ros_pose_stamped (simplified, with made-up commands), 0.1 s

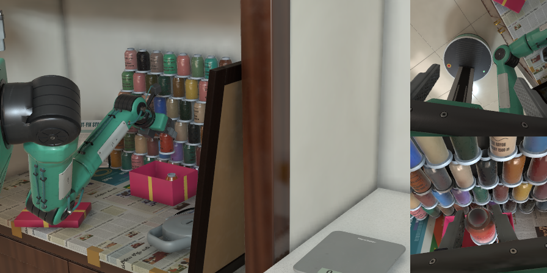R 738 -515 204, 63 -51 -58, -63 -78 0, 40. L 421 -52 543, 0 0 -100, 0 -100 0, 110. Camera -1233 -388 775, 95 -12 -28, -13 -99 -3
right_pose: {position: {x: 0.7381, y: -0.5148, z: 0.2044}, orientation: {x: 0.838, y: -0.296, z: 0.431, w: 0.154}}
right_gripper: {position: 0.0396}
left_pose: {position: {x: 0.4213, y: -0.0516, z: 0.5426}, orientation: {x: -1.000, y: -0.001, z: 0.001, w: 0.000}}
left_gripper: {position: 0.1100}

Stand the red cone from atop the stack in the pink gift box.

right_pose: {position: {x: 0.7687, y: -0.4852, z: 0.1749}, orientation: {x: 0.835, y: -0.301, z: 0.435, w: 0.153}}
right_gripper: {position: 0.0298}
left_pose: {position: {x: 0.4214, y: -0.0516, z: 0.5426}, orientation: {x: -1.000, y: -0.001, z: 0.001, w: 0.000}}
